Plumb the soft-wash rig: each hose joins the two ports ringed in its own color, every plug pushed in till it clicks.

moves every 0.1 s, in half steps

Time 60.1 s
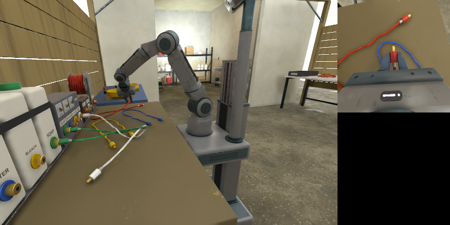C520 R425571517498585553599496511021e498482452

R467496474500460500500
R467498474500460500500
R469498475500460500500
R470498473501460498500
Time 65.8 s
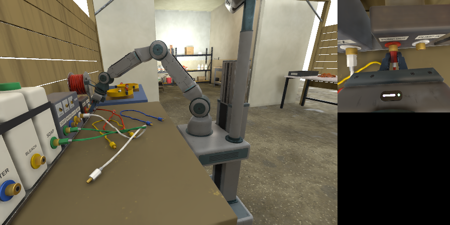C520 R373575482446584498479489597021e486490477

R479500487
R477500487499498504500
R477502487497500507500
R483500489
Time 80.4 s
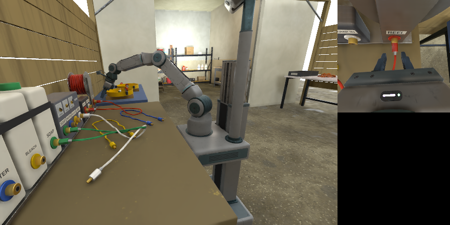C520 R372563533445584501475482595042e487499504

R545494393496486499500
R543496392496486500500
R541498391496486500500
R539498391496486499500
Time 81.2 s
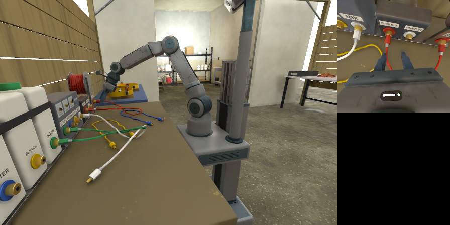C520 R388561489446584487458487590042e503483489

R539500391498486499500
R539500391496486500500
R537500390496486499500
R538500393496486499500
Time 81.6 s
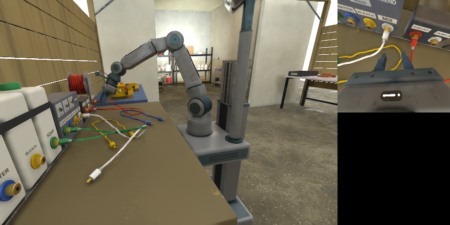C520 R396561467448583481450489586042e508478482

R539500391496486499500
R539500391496486499500
R539500391496488499500
R537500390496488499500
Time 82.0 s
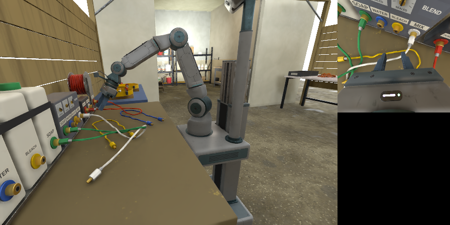C520 R404561444451583474442491581042e512476475

R539500391496486499500
R537500392496486499500
R538500393496486499500
R537502390497486501500
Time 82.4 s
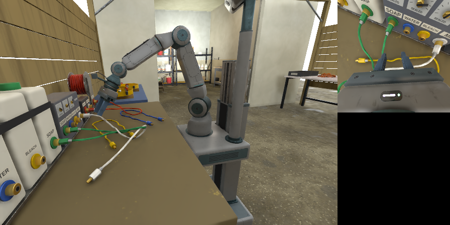C520 R411561422454583468435493576042e513475469

R539502391497486501500
R539502391496486499500
R538502393497488497500
R538504393496488499500
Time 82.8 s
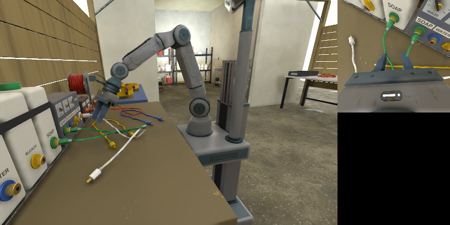C520 R419562400458582462428495569042e512475464

R539504391496486499500
R538504393496486499500
R537506392496486499500
R538510393496486499500
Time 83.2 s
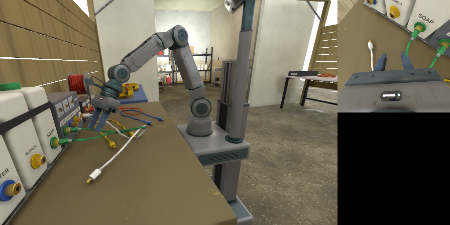C520 R427563378462582457422497562042e508477457

R538516393496486499500
R537522396496488499500
R532534407498488499500
R525544426498490499500
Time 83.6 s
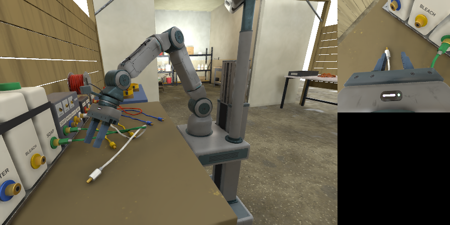C520 R434567357467582452417499555042e502481448

R518546449498492499500
R511538468498494499500
R506522485498496499500
hold
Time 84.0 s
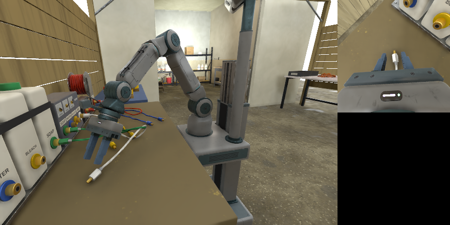C520 R437575349470581450414500551042e498484442

hold
hold
hold
R497512501508498497500e484510498
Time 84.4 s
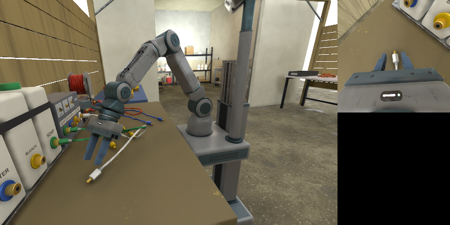C520 R437575349470581450414500551042e498484443

R493526502516496491500e470520488
R493542502522494487500
R497548501522494487500
R501548503516496491500
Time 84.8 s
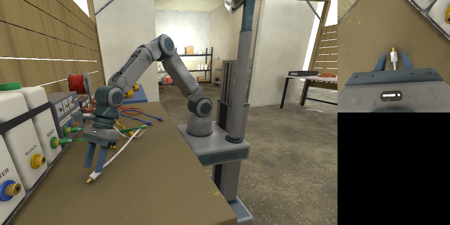C520 R436584349479590461412500548042e491489439

R499542502508498497500
R499532502503498499500
R500522500
R500512500
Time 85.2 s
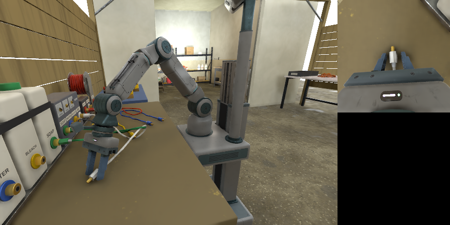C520 R436590350480591463411500546042e488492436

hold
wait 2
R503498503
R504496506
R502496505
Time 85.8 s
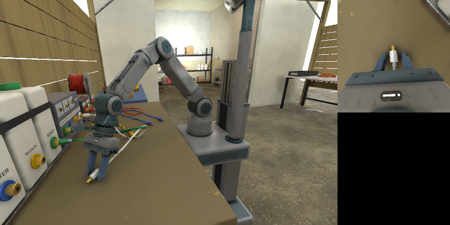C520 R436590350480591463411500547042e488492436

hold
hold
R500500500500500500460
R500500500500500500460
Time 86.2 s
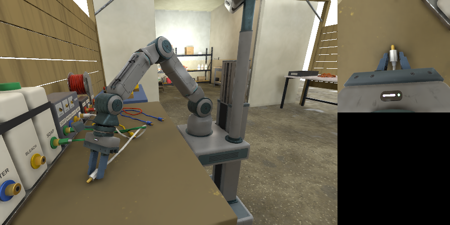C520 R436590350480591463411500547021e489492437

R500500500500500500469
hold
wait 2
R501476503
R500452504500502500500
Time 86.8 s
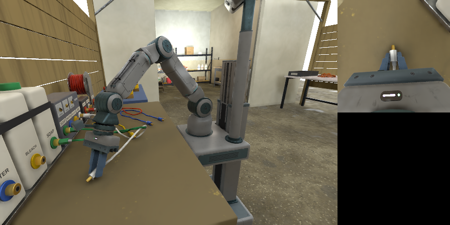C520 R436587350480591463412500547021e489491437

R499420508499506502500
R496404509499510502500
R496390509499512504500
R496386511499512504500
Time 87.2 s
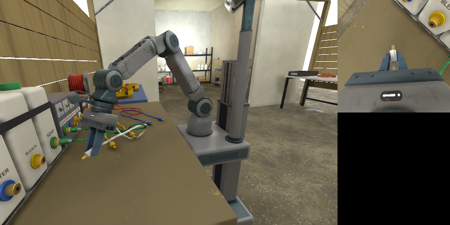C520 R436568352476590464415499553021e496485441

R495384517499512504500
R492384525499512502500
R490390537499512502500
R485396548499512502500
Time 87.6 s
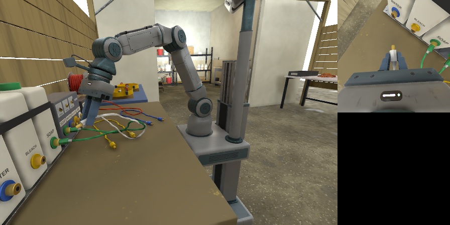C520 R434545358471589465420498560021e505480446

R480408565499512504500
R475420580499512504500
R471436594499512504500
R470448602499512502500
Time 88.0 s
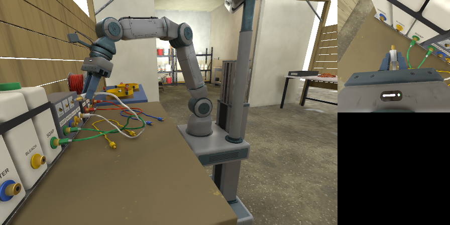C520 R429529375466588466425496566021e514475453

R468462608501512503500
R467470610501512503500
R466476611500512504500
R466480613500514504500
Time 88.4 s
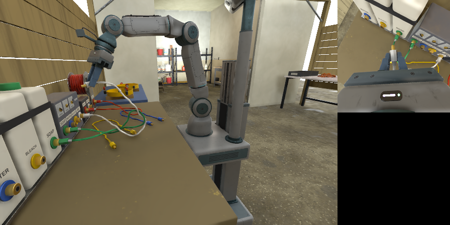C520 R422523397461587469431495572021e521473458

R466486613499514502500
R466490613499512502500
R466492613501512503500
R468494614500512504500
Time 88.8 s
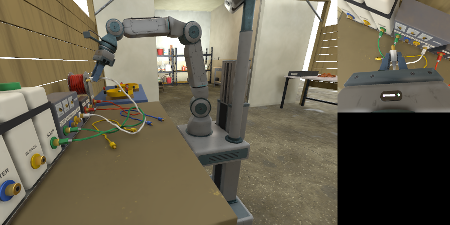C520 R415521420457586473438494578021e526472461

R466496613501512503500
R465500615501512503500
R465500615501512503500
R466504613500512504500
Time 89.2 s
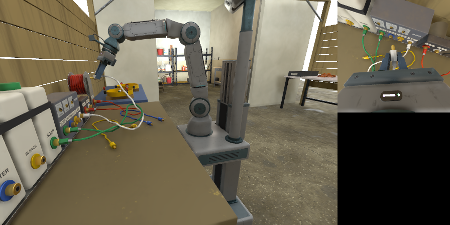C520 R409521443453585476445492583021e525472464

R465506615500512504500
R463508614500512504500
R463510614501512503500
R464514613501512503500
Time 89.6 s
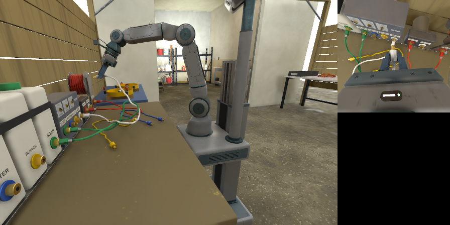C520 R402523467449584481452491587021e521473468

R462518612502512505500e467510534
R462524612502512505500
R461534609500512504500
R462544601501512503500
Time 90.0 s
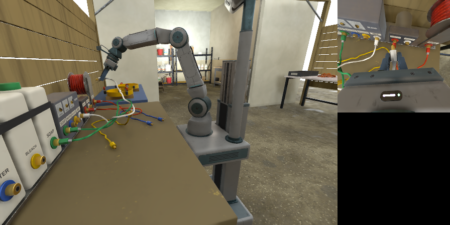C520 R394529489445582485460490591021e514475475

R462560590501512503500
R463576578502512505500
R464594557502512505500
R470604538501512503500
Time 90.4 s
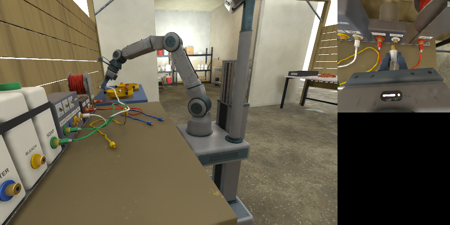C520 R387545503442581491469488594021e505480482

R473608519501512503500
R475610509501512503500
R480602503503510503500
R483590500503508503500
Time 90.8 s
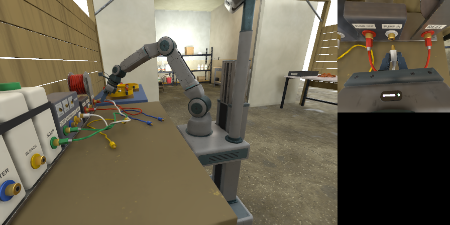C520 R382567505440580496477487596021e497484485

R488568497501506503500
R492548499
R496524500
hold
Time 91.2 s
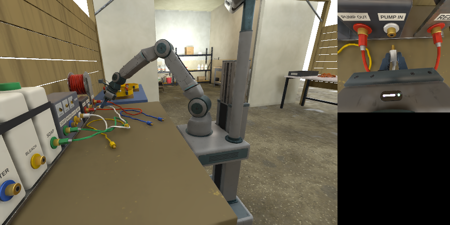C520 R381575504439579498479487597021e493487486

hold
hold
hold
R488494497
R479492494501498498500
